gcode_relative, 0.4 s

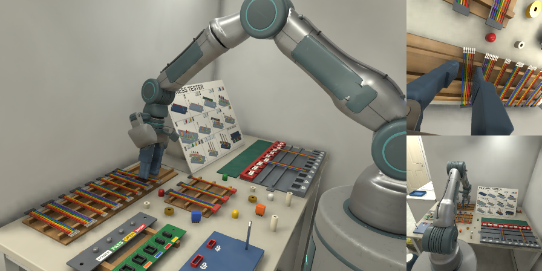R 667 17 39, 1 22 -97, 6 97 22, 33. Base. Camera 165 756 466, 38 -87 -31, -90 -42 8

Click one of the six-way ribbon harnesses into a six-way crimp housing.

G91 G1 X2.8 Y2.2 Z-10.2 A0.0 B0.0 C-0.5 S32.5
